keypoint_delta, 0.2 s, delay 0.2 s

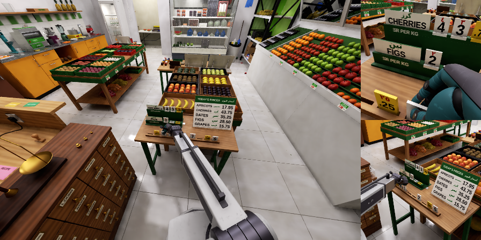R -142 775 679, -54 84 6, 12 0 99, 1, tips 15 39 122, 24 56 121, 6 55 123, -8 30 73, -17 31 64. Base. Camera 838, 0 68 73, 100 0 0

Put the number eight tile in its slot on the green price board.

R500498500501501505499501496t500508497i499498499m500495498r500498493l500499495 B500500500
